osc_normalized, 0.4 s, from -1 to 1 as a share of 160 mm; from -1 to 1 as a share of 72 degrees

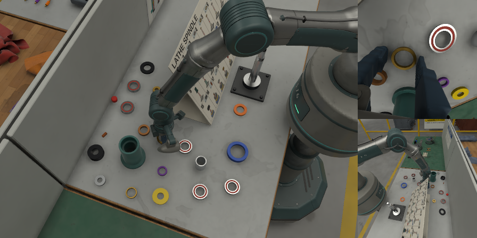R 623 107 13, -4 9 -100, -35 93 9, 64. Base. Camera 575 574 1116, 0 -46 -89, -100 -2 1

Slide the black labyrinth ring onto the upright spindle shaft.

[0.088, -0.146, 0.210, -0.005, 0.013, 0.007, -0.43, 0.000, 0.000, 0.000]
